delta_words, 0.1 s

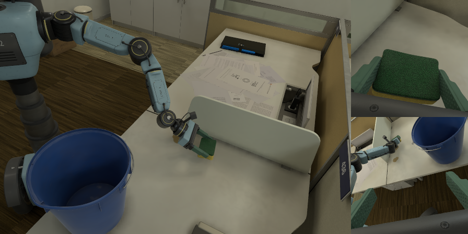R -587 314 629, 81 58 -5, -31 35 -88, 110. L 185 748 678, 86 46 -25, -28 0 -96, 85. Camera 1577, 5 66 75, 100 -7 0

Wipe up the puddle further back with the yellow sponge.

R right 0 L right 34 down 21 away 18 tipaway 1 cw 1 tipleft 1 close 13
